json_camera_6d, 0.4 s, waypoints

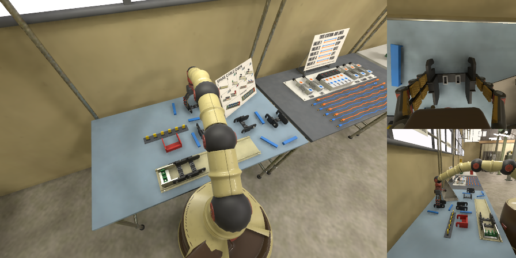R -2 -203 1232, 0 59 81, 90 -35 25, 109. Base. Camera 1732, 0 -59 -81
{"arm": {"position": [-0.002, -0.203, 1.232], "rotation": [-0.429, -0.730, 0.532, 0.903, -0.347, 0.251], "gripper": 0.109}, "base": [0.000, 0.000, 0.000]}

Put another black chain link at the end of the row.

{"arm": {"position": [-0.002, -0.216, 1.179], "rotation": [-0.435, -0.729, 0.529, 0.901, -0.352, 0.255], "gripper": 0.101}, "base": [0.000, 0.000, 0.000]}
